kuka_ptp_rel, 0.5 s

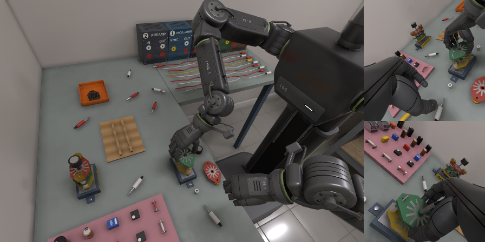R joints 106 17 -121 102 57 -58 100, 548 -2 99, 2 4 -100, 100 3 2, 48, tips 13 8 104, 18 68 105, 3 68 105, -11 64 102, -23 64 92. L joints 62 60 -55 117 76 -66 31, 498 172 172, -10 -22 -97, -90 43 0, 16, tips 13 -19 105, 12 -59 106, 6 -36 62, -8 -34 55, -18 -33 50. Torso joints 696. Base. Camera 738 275 619, -34 -59 -73, -91 41 9

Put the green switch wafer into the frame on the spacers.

R: PTP_REL {A1 -1.72, A2 -0.46, A3 -0.87, A4 -0.73, A5 -2.09, A6 0.59, A7 1.27}
R: GRIP(32.6)
R: SET_thumb({thumb_x 0.6, thumb_y 5.3, thumb_z -1.0})
R: SET_index({index_x -1.0, index_y -2.1, index_z 0.8})
R: SET_middle({middle_x 0.9, middle_y -1.3, middle_z 0.2})
R: SET_ring({ring_x 1.0, ring_y -0.5, ring_z -1.0})
L: PTP_REL {A1 0.04, A2 0.03, A3 0.03, A4 0.07, A5 0.02, A6 -0.05, A7 0.05}
L: GRIP(15.6)
